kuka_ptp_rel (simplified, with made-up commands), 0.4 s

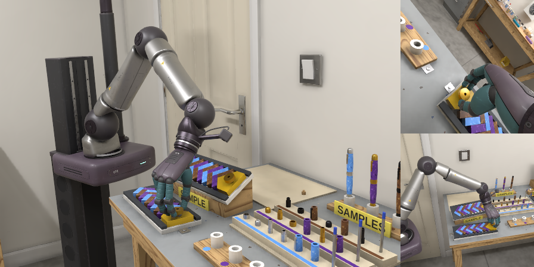R joints -10 41 -28 83 -22 54 92, 585 -189 908, 0 0 -100, 0 -100 0, 29, tips 14 24 124, 24 67 125, 6 67 125, -10 40 62, -22 39 56. Torso joints 610. Base. Camera 1246 -856 1295, -64 74 -22, 76 65 -4

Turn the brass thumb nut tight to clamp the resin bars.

PTP_REL {A1 6.21, A2 -5.45, A3 5.50, A4 7.55, A5 -3.07, A6 -16.60, A7 -18.57}
GRIP(6.7)
SET_thumb({thumb_x 1.3, thumb_y 14.8, thumb_z -4.3})
SET_index({index_x -1.0, index_y -5.1, index_z -2.1})
SET_middle({middle_x -1.3, middle_y -3.9, middle_z -3.2})
SET_ring({ring_x 0.0, ring_y 0.9, ring_z -2.3})
SET_little({little_x 0.9, little_y -0.1, little_z -2.3})
